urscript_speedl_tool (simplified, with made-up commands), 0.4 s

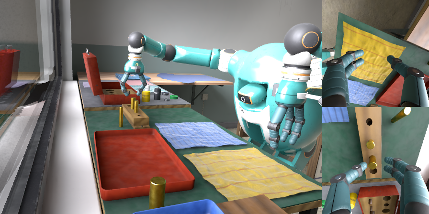R -117 224 1103, -4 100 1, -94 -4 -34, 39, tips 0 -28 145, 12 29 147, -12 27 147. L 306 209 554, -1 100 0, -78 -1 -63, 53, tips 0 36 145, 12 -34 146, -12 -34 146. Base. Camera 349, 1 25 97, 100 -6 0

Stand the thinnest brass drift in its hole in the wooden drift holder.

right: speedl(in_tool([0.189, 0.126, -0.004, 0.06, 0.05, -0.02]), a=5)
right: rq_move(174)
right: set_thumb([0.000, 0.000, 0.000])
right: set_index([0.000, 0.000, 0.000])
right: set_middle([0.000, 0.000, 0.000])
left: speedl(in_tool([0.000, 0.000, 0.000, 0.00, 0.00, 0.00]), a=5)
left: rq_move(147)
left: set_thumb([0.000, 0.000, 0.000])
left: set_index([0.000, 0.000, 0.000])
left: set_middle([0.000, 0.000, 0.000])
set_base([0.000, 0.000, 0.000])
